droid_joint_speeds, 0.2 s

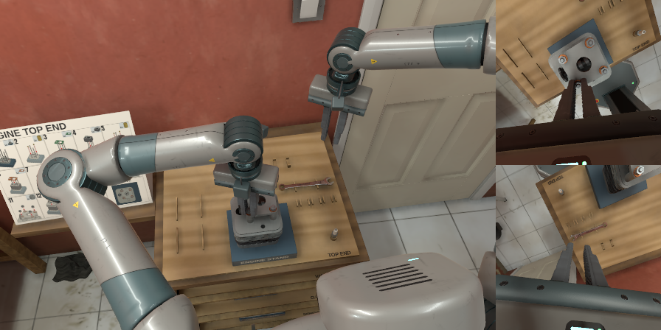R joints 133 20 -126 98 -50 71 89, 584 -102 285, 0 0 -100, 52 85 0, 22. L joints 99 35 -78 129 -74 99 -106, 435 127 231, 0 0 -100, -37 -93 0, 12. Torso joints 634. Base. Camera -5 151 1017, 59 -4 -81, -12 -99 -4

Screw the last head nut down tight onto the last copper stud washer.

[-0.13, 0.13, 0.16, 0.31, -0.26, -0.05, -0.71, 0.83, 0.00, 0.00, 0.00, 0.00, 0.00, 0.00, -0.01, 0.79, 0.000, 0.000, 0.000, 0.00]
